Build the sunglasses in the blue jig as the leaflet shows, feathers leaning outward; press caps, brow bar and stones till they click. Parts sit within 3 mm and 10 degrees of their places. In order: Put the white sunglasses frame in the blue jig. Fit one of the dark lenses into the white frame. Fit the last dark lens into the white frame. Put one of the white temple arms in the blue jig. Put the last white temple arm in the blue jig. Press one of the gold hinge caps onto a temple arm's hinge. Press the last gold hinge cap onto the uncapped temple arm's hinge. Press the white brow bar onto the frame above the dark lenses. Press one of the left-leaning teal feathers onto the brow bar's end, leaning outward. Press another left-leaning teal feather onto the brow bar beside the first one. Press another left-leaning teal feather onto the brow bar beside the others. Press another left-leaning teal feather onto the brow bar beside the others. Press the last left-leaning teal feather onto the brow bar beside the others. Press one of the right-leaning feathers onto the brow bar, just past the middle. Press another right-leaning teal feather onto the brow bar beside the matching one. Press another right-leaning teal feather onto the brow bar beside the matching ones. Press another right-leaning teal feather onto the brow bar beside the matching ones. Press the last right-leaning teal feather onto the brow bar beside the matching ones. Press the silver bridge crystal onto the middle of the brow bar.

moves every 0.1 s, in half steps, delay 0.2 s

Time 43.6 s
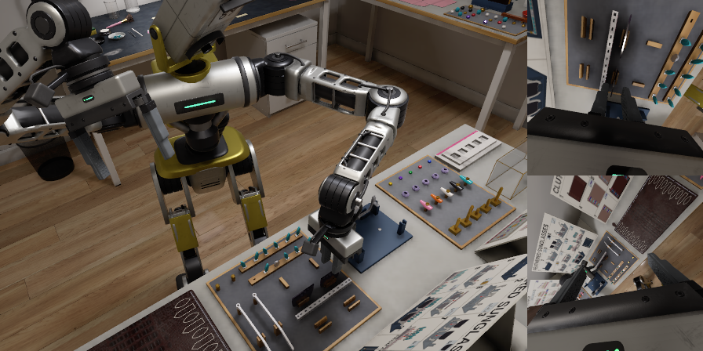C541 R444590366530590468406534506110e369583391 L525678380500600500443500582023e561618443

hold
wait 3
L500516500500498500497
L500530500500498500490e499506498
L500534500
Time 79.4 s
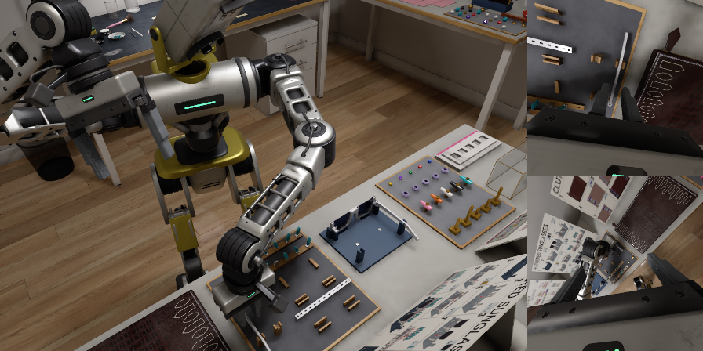C541 R444590366530590468406534506110e369583391 L480682353500600500418500443022e518620415

L500532500e493510498
L500524500
L500514500
hold
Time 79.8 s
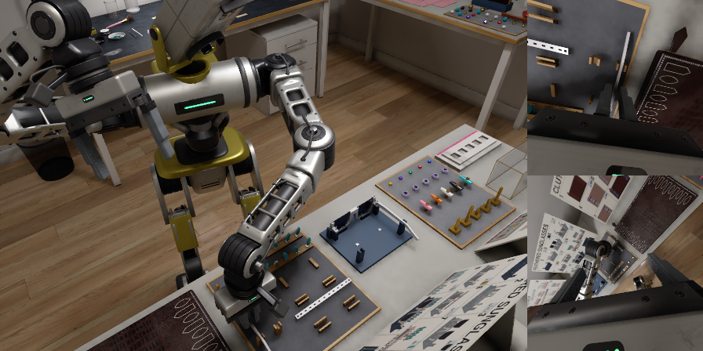C541 R444590366530590468406534506110e369583391 L481687353500600500418500443013e517622415

L500500500
L498498501500500500486
hold
hold
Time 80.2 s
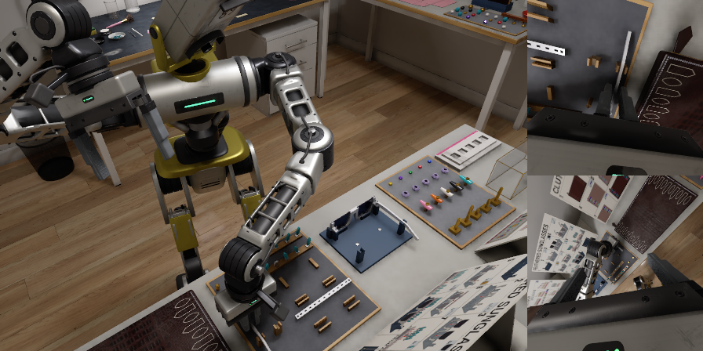C541 R444590366530590468406534506110e369583391 L481688353500600500418500443013e517623415

hold
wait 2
L500480500
L502460499
L504446502
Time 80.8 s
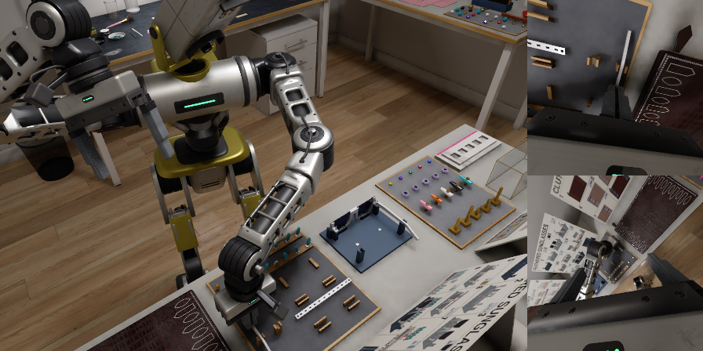C541 R444590366530590468406534506110e369583391 L480686353500600500418500443002e517622415

L505444506
L509446508
L513450512
L520456517
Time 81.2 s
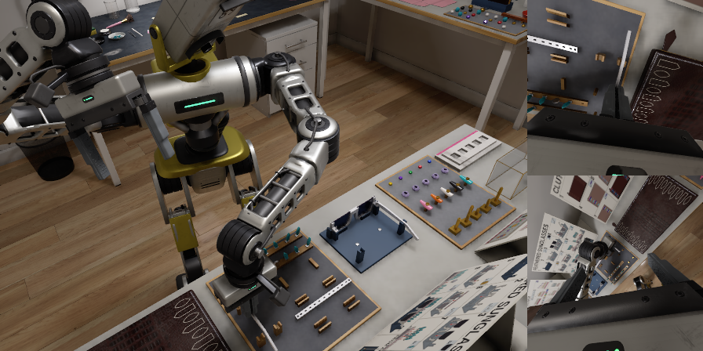C541 R444590366531590468406534506110e369583391 L482674354500600500418500443002e521616415

L523462520e531470510
L528468523e535474512
L532474528
L538480531
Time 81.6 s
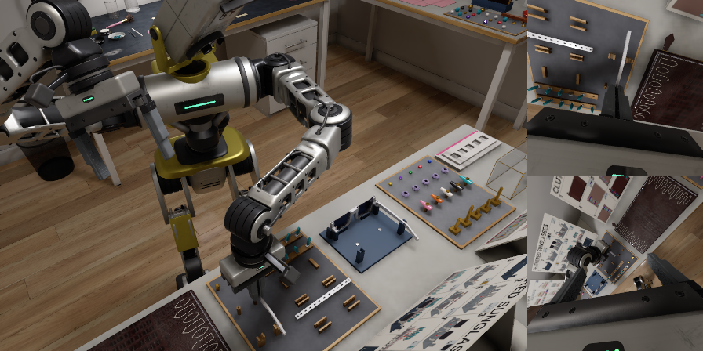C541 R444590366530590468406534506110e369583391 L487666359500600500418500443002e528611418

L542486535
L548490540
L555496547
L571500560
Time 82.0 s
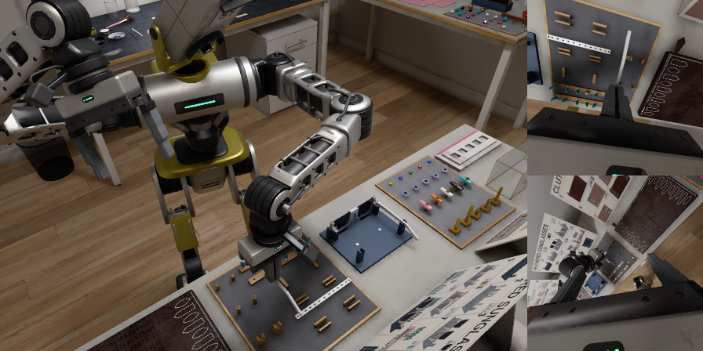C541 R444590366531590468406534506110e369583391 L496662366500600499418500443002e540609424

L587500572e583494571
L594500580503500500500
L595500581
L593500578
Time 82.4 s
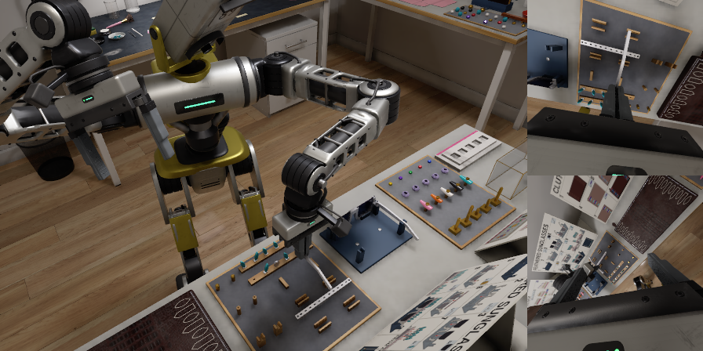C541 R444590366531590468406534506110e369583391 L514662381500600500418500442002e558609439

L587500572
L573504561
L557508546
L539520532
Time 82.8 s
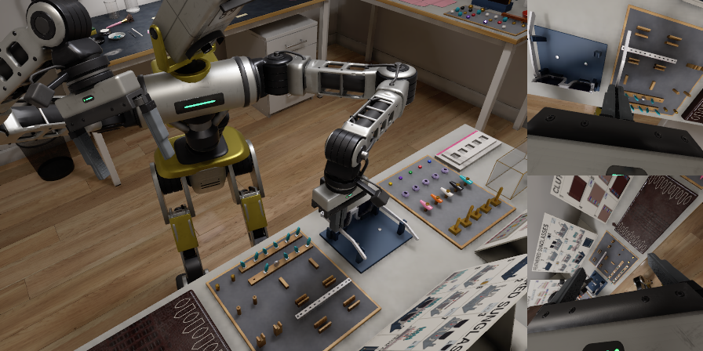C541 R444590366531590468406534506110e369583391 L533662397500600500418500443002e570611459

L527534522
L516550512e505512514
L508558506e502516506
L501552502e500514500
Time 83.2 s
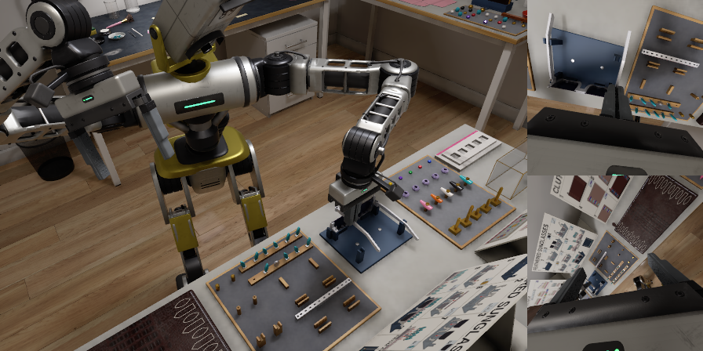C541 R444590366531590468406534506110e369583391 L539670402500600501418500443002e573613466

L500538500
L500520500
hold
hold
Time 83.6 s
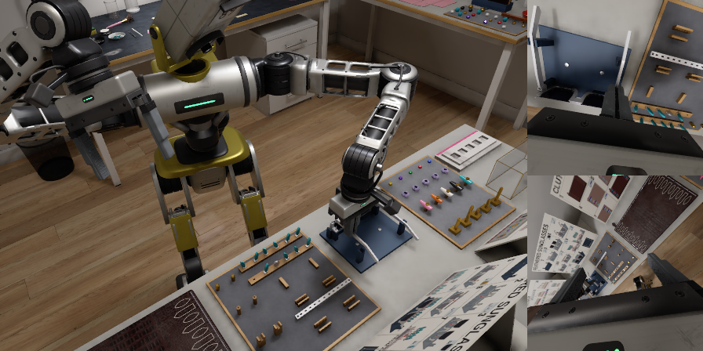C541 R444590366530590468406534506110e369583391 L539678403500600501418500443002e573616466

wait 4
L500502497
L500506497
L500510497
L500512500
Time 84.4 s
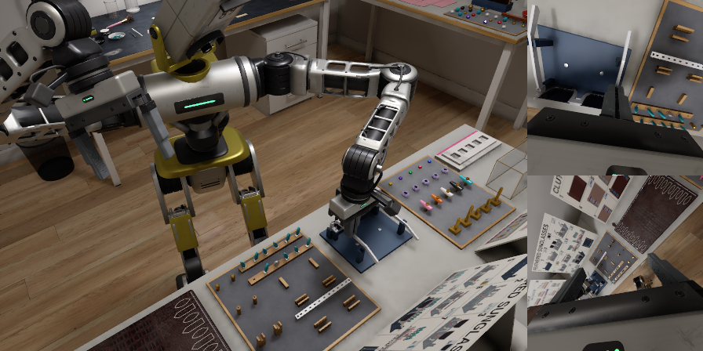C541 R444590366530590468406534506110e369583391 L539678402500600501418500443002e573616466

L500512500
L500512500
L500512500
L500512500
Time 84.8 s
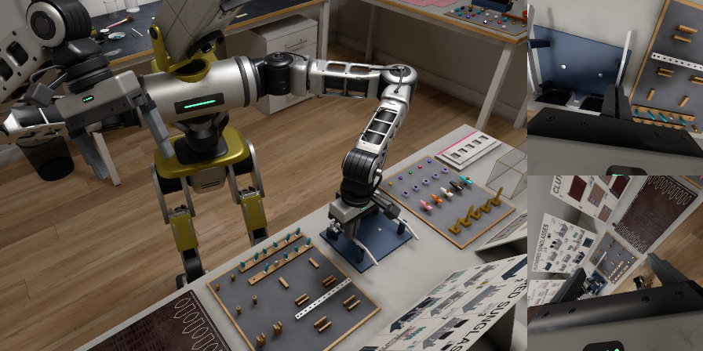C541 R444590366530590468406534506110e369583391 L539681402500600501418500443002e573617465

L500510500
L500510500
L500512500
L500512500
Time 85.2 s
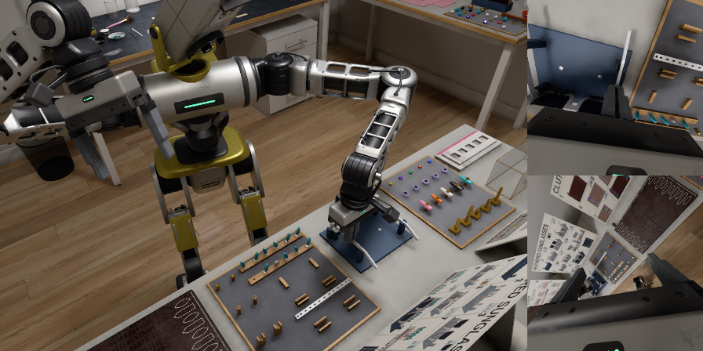C541 R444590366530590468406534506110e369583391 L539683402500600500418500443002e573618465

L500508500
hold
hold
L500502500501500502511
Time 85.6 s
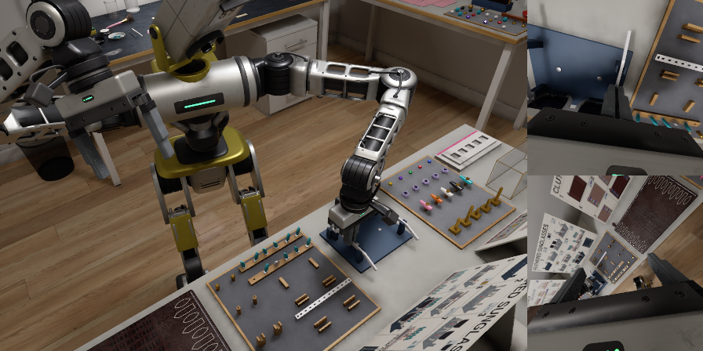C541 R444590366531590468406534506110e369583391 L539685402500600500418500443002e572619465

L500500500
L500498500
hold
hold
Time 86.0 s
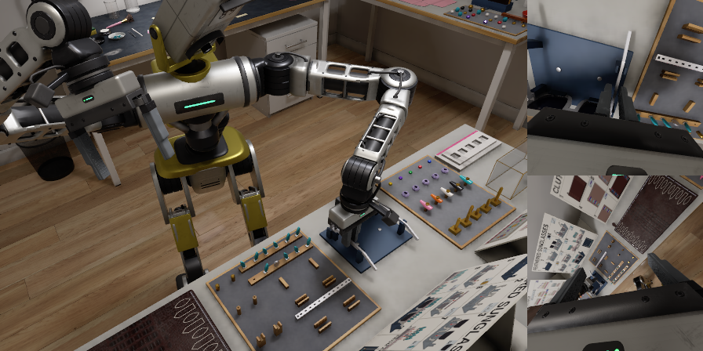C541 R444590366530590468406534506110e369583391 L540685402500600501418500443013e572619465

hold
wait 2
L500480500
L498458501
L494446500
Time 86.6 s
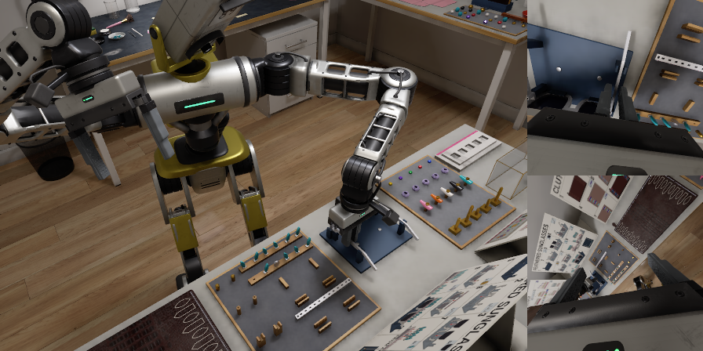C541 R444590366530590468406534506110e369583391 L539683402500600501418500443013e573618465

L492444497
L485448495
L478454493
L469462492
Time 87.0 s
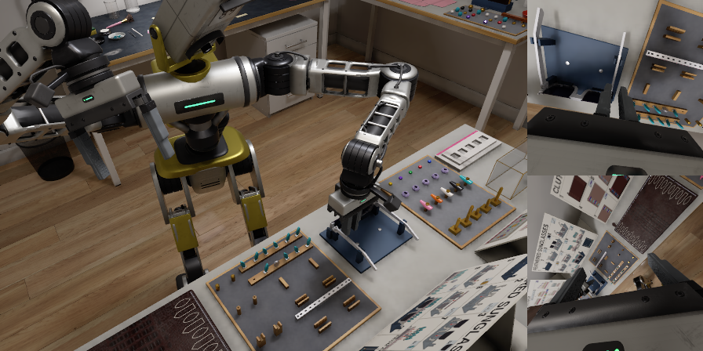C541 R444590366530590468406534506110e369583391 L538671402500600500418500442013e572614465

L465468491500500500503e491480478
L458476489
L451480487
L443488484
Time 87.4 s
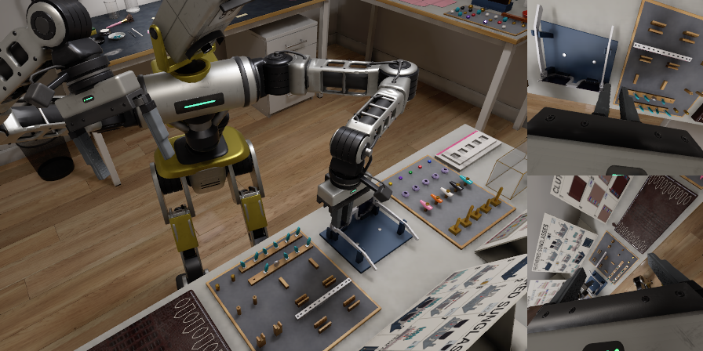C541 R444590366530590468406534506110e369583391 L530664400500600500418500443016e570611459

L435494480
L414498475
L394500470500500500504e447488421
L383502467
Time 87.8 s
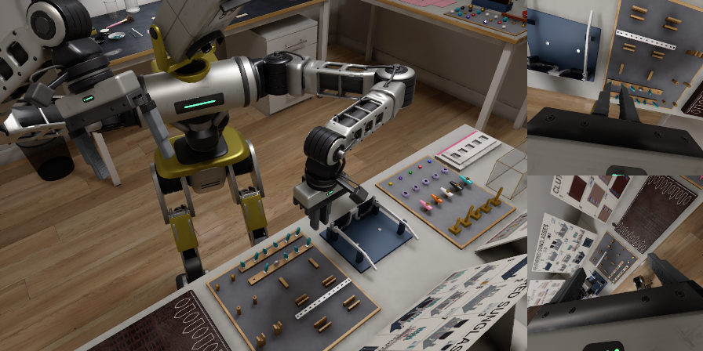C541 R444590366530590468406534506110e369583391 L515662395500600501418500442016e564609448

L382500465
L387500469
L398500472498500501503
L419504478
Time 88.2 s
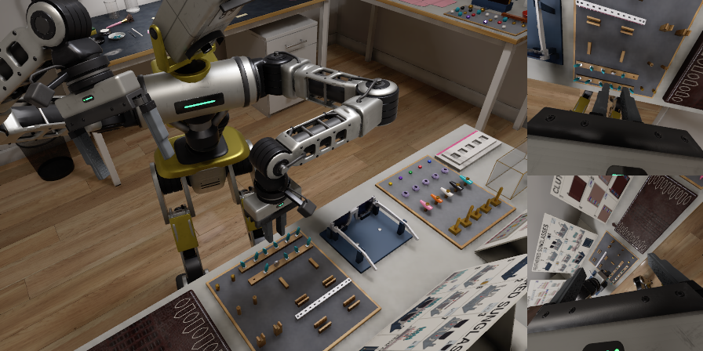C541 R444590366530590468406534506110e369583391 L489662388500600501418501443020e548608430

L437510483e448496468
L453520486e458500476
L464530489e467514481
L475542493
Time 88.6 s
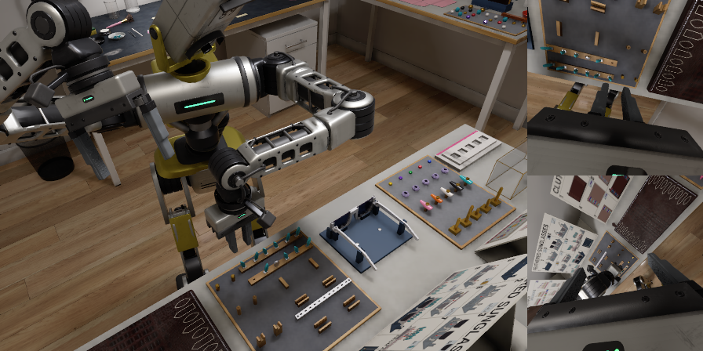C541 R444590366530590468406534506110e369583391 L474665384500600501418500442023e536608422

L485552495
L493566498
L497572500
L500558500
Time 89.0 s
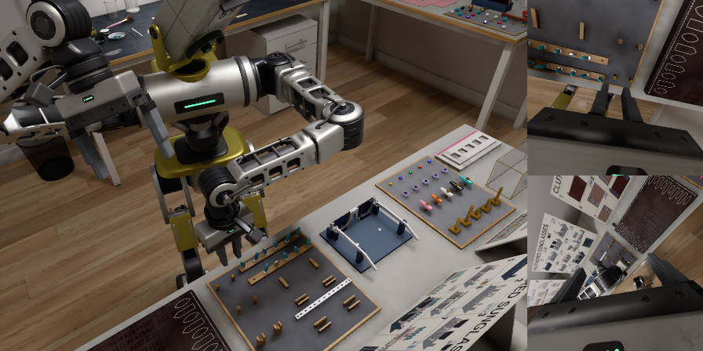C541 R444590366530590468406534506110e369583391 L470676383500600500418500443023e532615420

L500540500
L500520500
hold
L500500500
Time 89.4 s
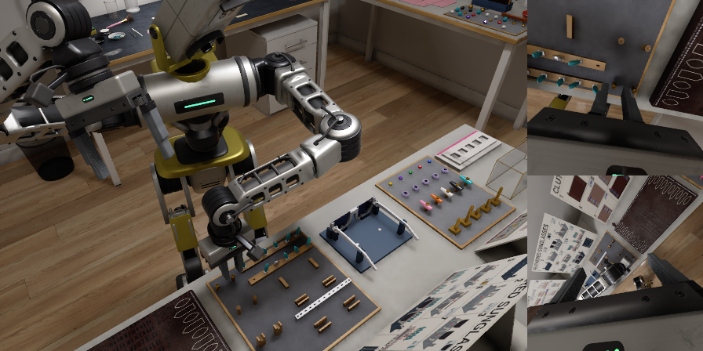C541 R444590366530590468406534506110e369583391 L470686383500600500418500443023e532620419

hold
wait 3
L501512502499502498497
L501526502499502498494
L498528501
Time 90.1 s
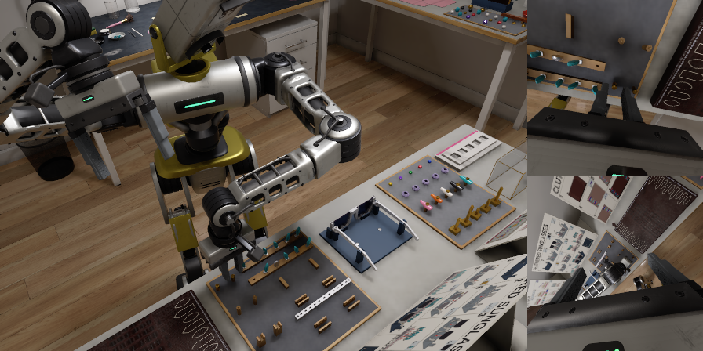C541 R444590366530590468406534506110e369583391 L470687383500600500418500443021e532620419

L498524501
L500514500
hold
hold
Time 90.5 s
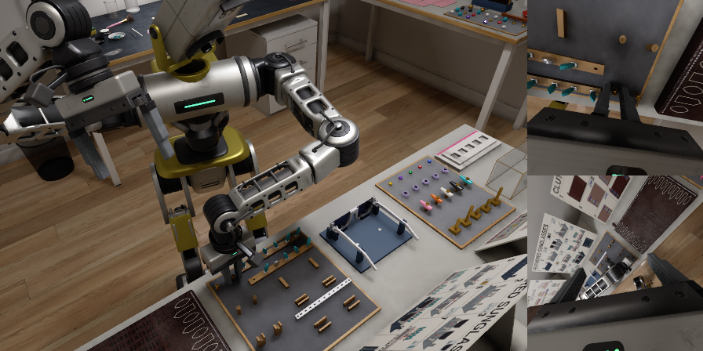C541 R444590366530590468406534506110e369583391 L470692383500600500418500443017e531623419

L500500500500500500482
hold
hold
hold
hold
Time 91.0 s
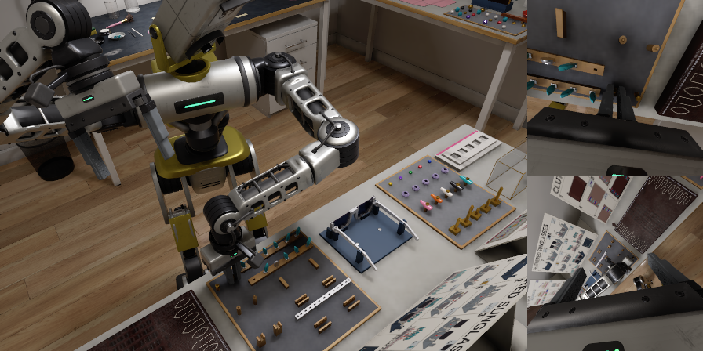C541 R444590366530590468406534506110e369583391 L470692383500600500418500443008e531623419

hold
L500480500e502482499
L501460502
L504448502
L507444502
L510444505
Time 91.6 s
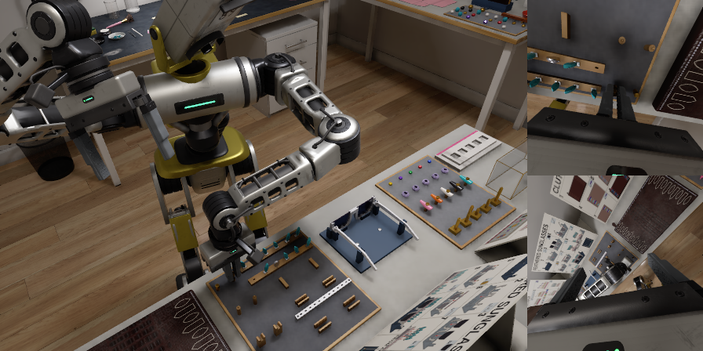C541 R444590366530590468406534506110e369583391 L470686383500600499418500443008e532619420

L515448508
L519454510
L522460513
L526464514
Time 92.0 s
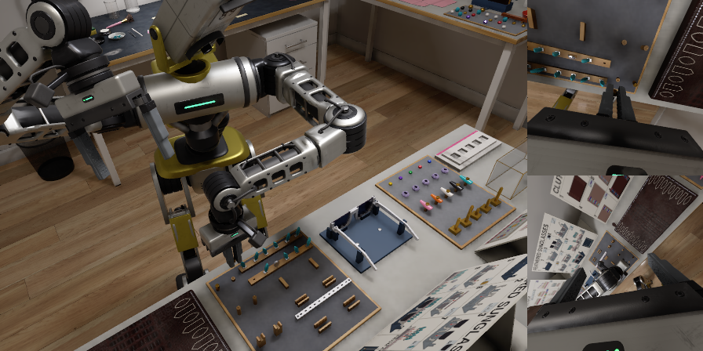C541 R444590366531590468406534506110e369583391 L473674385500600499418500443008e536613421

L532468515e530480519
L534472518e533480522
L538476519e537482526
L544484523
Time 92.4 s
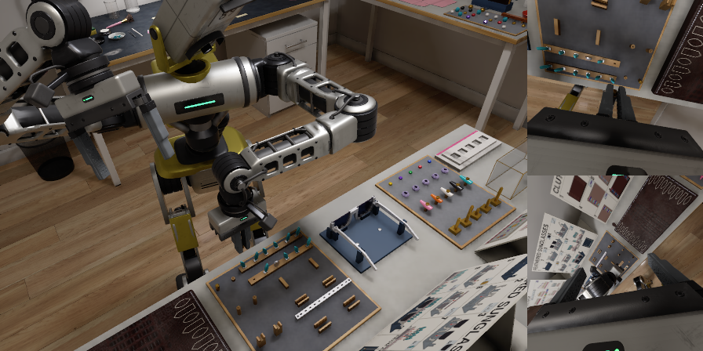C541 R444590366531590468406534506110e369583391 L479666388500600499418500443008e542609426

L548488524
L553490528
L560494532
L577498542
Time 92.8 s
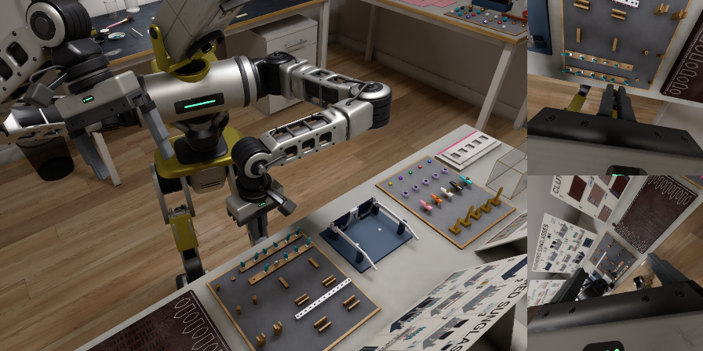C541 R444590366531590468406534506110e369583391 L489663393500600499418500443008e552607433

L593500549
L603502553
L608500557502498499500e561502609
L612500558
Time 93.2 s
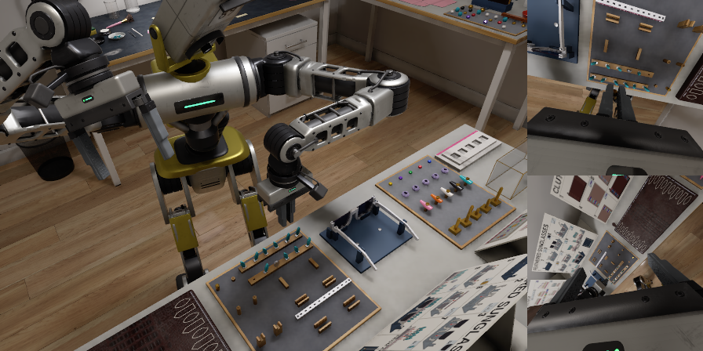C541 R444590366531590468406534506110e369583391 L507662402500600499418500443008e566609451

L612500558
L612500558
L610500558
L604500555
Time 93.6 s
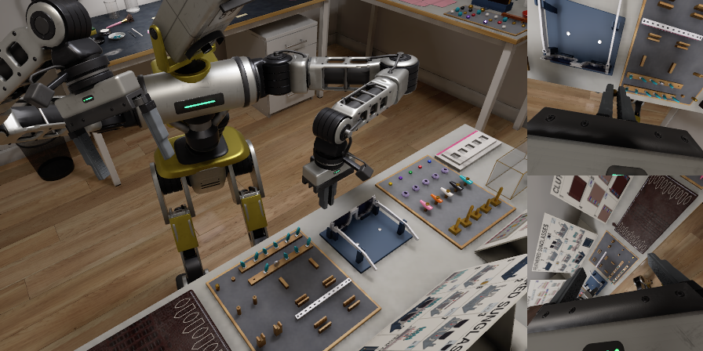C541 R444590366531590468406534506110e369583391 L532662415500600499418500443008e575612477

L596500549
L579502542
L563508532
L544520523
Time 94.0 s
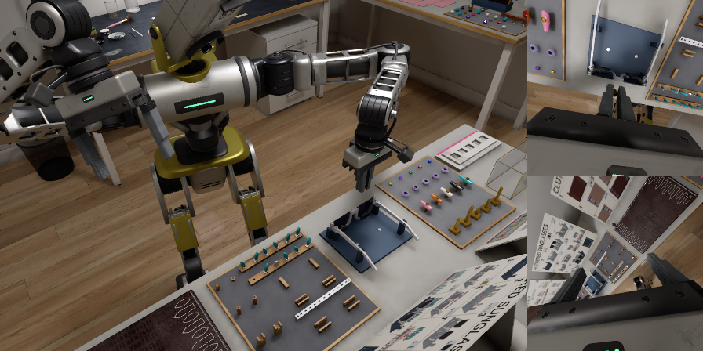C541 R444590366531590468406534506110e369583391 L554662427500600500418500443008e575615497

L529534515
L517550507
L507558502
L501550502
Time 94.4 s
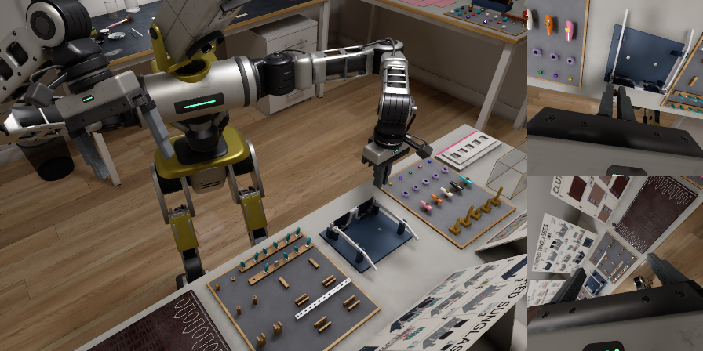C541 R444590366531590468406534506110e369583391 L563668431501600500418500443008e574616503

L500536500
L500520500
hold
hold
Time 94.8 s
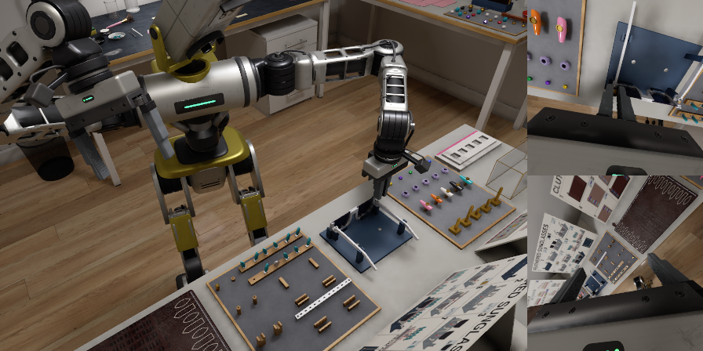C541 R444590366530590468406534506110e369583391 L563678432501600500418501443008e574617503

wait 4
L500502500
L500506500498500501500
L500510500
L500512500
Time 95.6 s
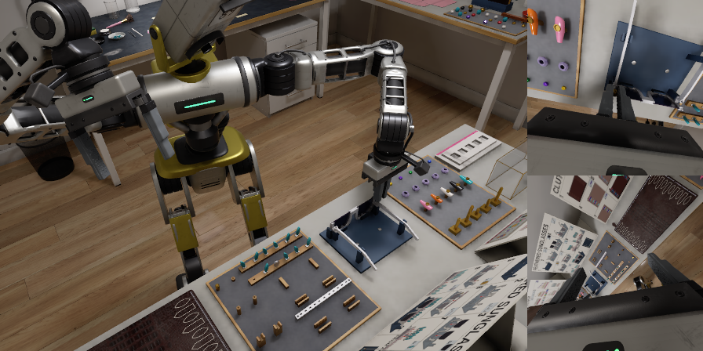C541 R444590366530590468406534506110e369583391 L563678432501600500418500443008e574617503

L498512501
L498510501
L500510500
L502510499
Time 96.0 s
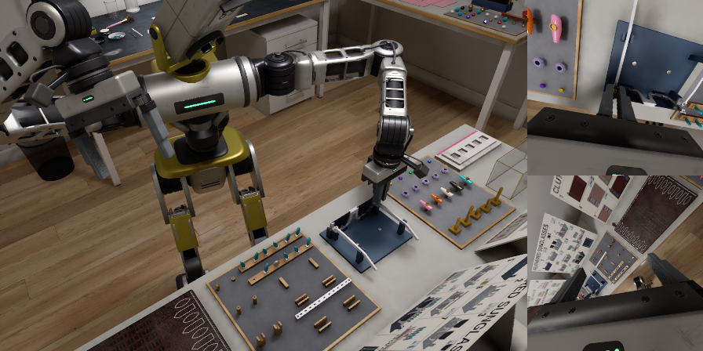C541 R444590366530590468406534506110e369583391 L563681432500600499418500443008e574617503

L500510500
L500512500
L500514500
hold
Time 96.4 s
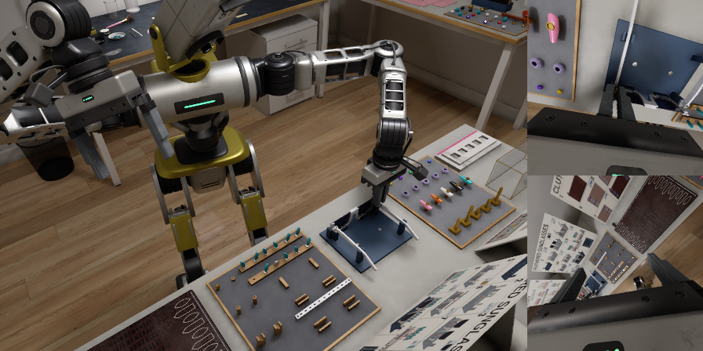C541 R444590366531590468406534506110e369583391 L563682432500600499418500443008e574617503

hold
L498506501500500500510
L498502501
L500498500
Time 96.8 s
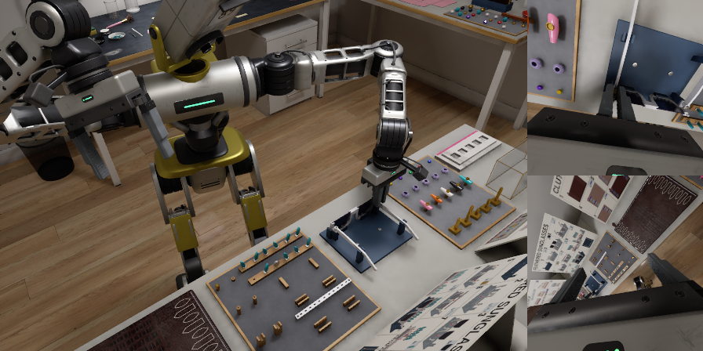C541 R444590366531590468406534506110e369583391 L563682431500600499418500443011e574617503

hold
L500498500
hold
hold
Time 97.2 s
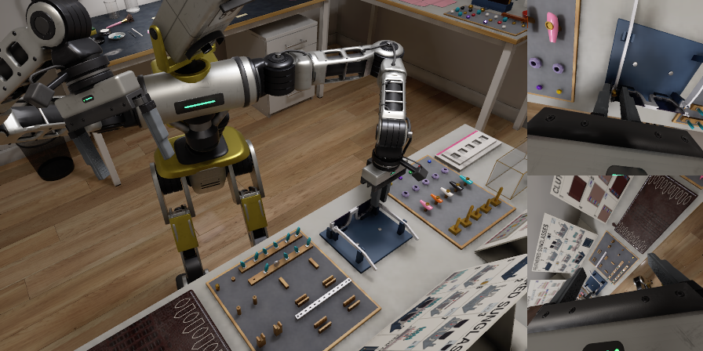C541 R444590366530590468406534506110e369583391 L563682432500600499418500443018e574617503

hold
L500480500
L499460498
L495448497
L490446495
L485452492
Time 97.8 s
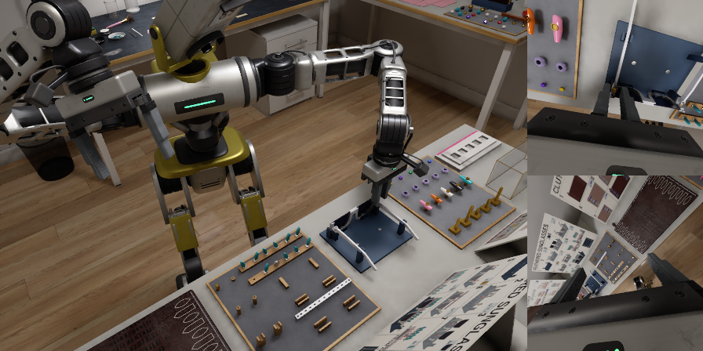C541 R444590366530590468406534506110e369583391 L563677431500600499418500443018e574617503

L479458489
L473466484
Re502500499 L466472479e504486468
L456480477501500502500
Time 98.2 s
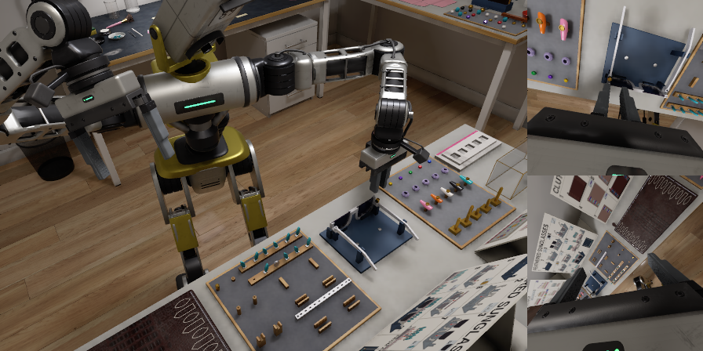C541 R444590366530590468406534506110e369583391 L559666429501600499418500443018e575616500

L451486474
L440496468
L426498458
L408500450
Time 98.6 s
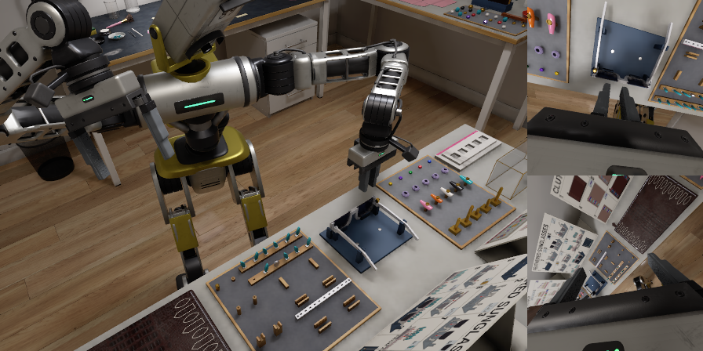C541 R444590366530590468406534506110e369583391 L549662424500600499418500442018e576613489

L396500445500500500503
L390500442e472484381
L389500440e459480381
L391500439
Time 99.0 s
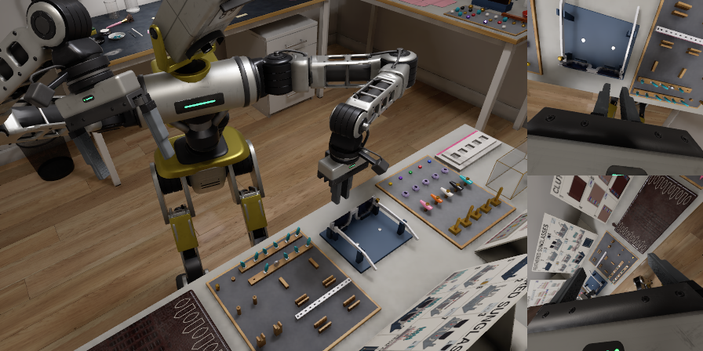C541 R444590366530590468406534506110e369583391 L528662413501600500418500442021e572610466

L391500439
L389500440
L389500440
L389500440
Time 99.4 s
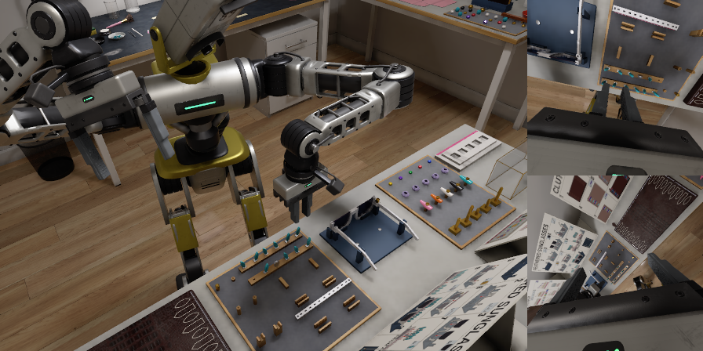C541 R444590366530590468406534506110e370584391 L504662400501600500418501442021e559608441

L392500441498502501503e406492423
L401500445
L417502454498500501500
L434506462
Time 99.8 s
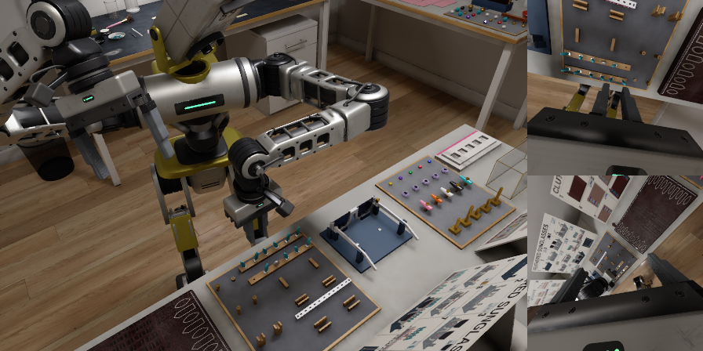C541 R444590366530590468406534506110e369583391 L480662387501600500418501443024e538607424

L450512470
L460522476
L470532481
L481542487
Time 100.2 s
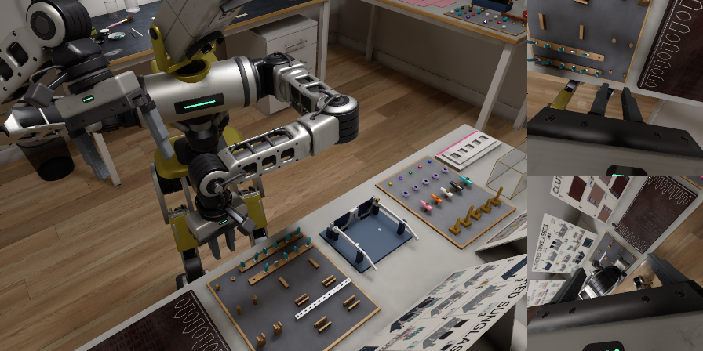C541 R444590366530590468406534506110e369583391 L466664379500600500418500443024e526609417

L488552492
L495564497e490528495
L499570498e497526497
L500556500e496528498
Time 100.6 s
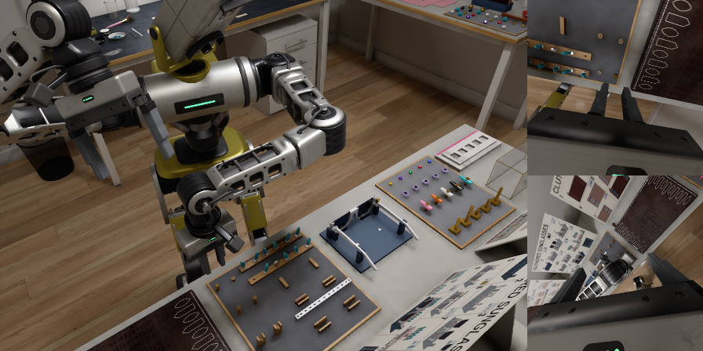C541 R444590366530590468406534506110e369583391 L462674377500600500418500443024e522615416

L500538500e496522498
L500520500
hold
hold
